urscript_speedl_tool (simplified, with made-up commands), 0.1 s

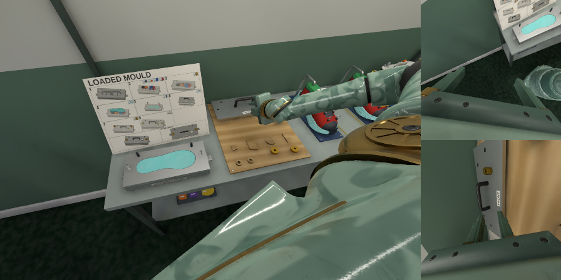R 183 488 556, -21 62 75, 30 78 -56, 29. L -449 191 -16, -15 83 54, 88 36 -30, 110. Base. Head -37 52. Camera 590, 0 79 62, 100 0 0

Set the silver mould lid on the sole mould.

right: speedl(in_tool([0.046, -0.087, 0.133, 0.16, 0.09, 0.44]), a=5)
right: rq_move(188)
left: speedl(in_tool([0.000, 0.000, 0.000, 0.00, 0.00, 0.00]), a=5)
left: rq_move(0)
set_base([0.000, 0.000, 0.00])
set_head([0.00, 0.00])
